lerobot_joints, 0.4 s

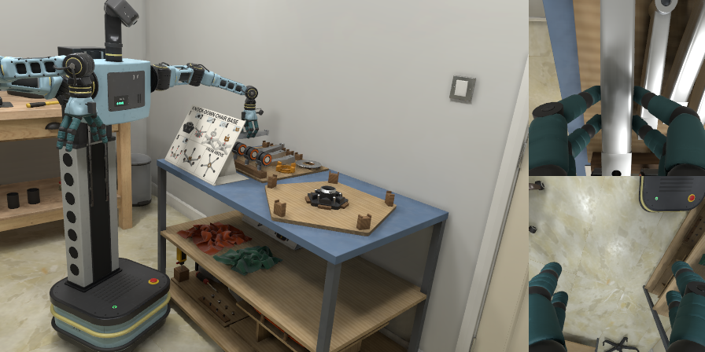R joints 54 105 -39 125 106 -98 -65, 323 -399 1045, 0 0 -100, 0 100 0, 112, tips 19 -66 131, 19 66 131, -19 66 131, -19 -66 131. L joints 82 100 -101 61 -79 74 -62, 259 725 867, 1 0 -100, 93 -37 1, 24, tips 19 20 130, 19 -20 131, -19 -21 131, -19 21 131. Torso joints 680. Base. Camera 1371 -1306 1398, -42 85 -31, 88 46 7
{"right_j1.pos": 54.1, "right_j2.pos": 105.0, "right_j3.pos": -39.3, "right_j4.pos": 125.4, "right_j5.pos": 106.4, "right_j6.pos": -97.6, "right_j7.pos": -64.5, "right_grip.pos": 100, "right_thumb_x.pos": 18.6, "right_thumb_y.pos": -65.9, "right_thumb_z.pos": 131.2, "right_index_x.pos": 18.6, "right_index_y.pos": 65.7, "right_index_z.pos": 131.2, "right_middle_x.pos": -18.6, "right_middle_y.pos": 65.7, "right_middle_z.pos": 131.2, "right_ring_x.pos": -18.6, "right_ring_y.pos": -65.7, "right_ring_z.pos": 131.2, "left_j1.pos": 82.4, "left_j2.pos": 99.8, "left_j3.pos": -101.3, "left_j4.pos": 60.9, "left_j5.pos": -79.2, "left_j6.pos": 73.6, "left_j7.pos": -62.5, "left_grip.pos": 21, "left_thumb_x.pos": 18.6, "left_thumb_y.pos": 20.0, "left_thumb_z.pos": 130.5, "left_index_x.pos": 18.6, "left_index_y.pos": -20.1, "left_index_z.pos": 130.9, "left_middle_x.pos": -18.6, "left_middle_y.pos": -20.9, "left_middle_z.pos": 131.5, "left_ring_x.pos": -18.6, "left_ring_y.pos": 21.1, "left_ring_z.pos": 130.6, "t1.pos": 680.1, "forward.pos": 0.0, "left.pos": 0.0, "turn_left.pos": 0.0}

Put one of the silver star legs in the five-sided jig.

{"right_j1.pos": 53.8, "right_j2.pos": 104.6, "right_j3.pos": -39.4, "right_j4.pos": 124.8, "right_j5.pos": 106.0, "right_j6.pos": -97.6, "right_j7.pos": -64.8, "right_grip.pos": 100, "right_thumb_x.pos": 18.6, "right_thumb_y.pos": -65.8, "right_thumb_z.pos": 131.2, "right_index_x.pos": 18.6, "right_index_y.pos": 65.7, "right_index_z.pos": 131.2, "right_middle_x.pos": -18.6, "right_middle_y.pos": 65.7, "right_middle_z.pos": 131.2, "right_ring_x.pos": -18.6, "right_ring_y.pos": -65.7, "right_ring_z.pos": 131.2, "left_j1.pos": 82.4, "left_j2.pos": 99.8, "left_j3.pos": -101.0, "left_j4.pos": 61.3, "left_j5.pos": -79.7, "left_j6.pos": 73.9, "left_j7.pos": -61.9, "left_grip.pos": 8, "left_thumb_x.pos": 18.6, "left_thumb_y.pos": -3.2, "left_thumb_z.pos": 120.2, "left_index_x.pos": 18.6, "left_index_y.pos": 10.4, "left_index_z.pos": 115.2, "left_middle_x.pos": -18.6, "left_middle_y.pos": 13.8, "left_middle_z.pos": 113.5, "left_ring_x.pos": -18.6, "left_ring_y.pos": -11.1, "left_ring_z.pos": 114.9, "t1.pos": 680.2, "forward.pos": 14.3, "left.pos": -4.1, "turn_left.pos": -0.4}
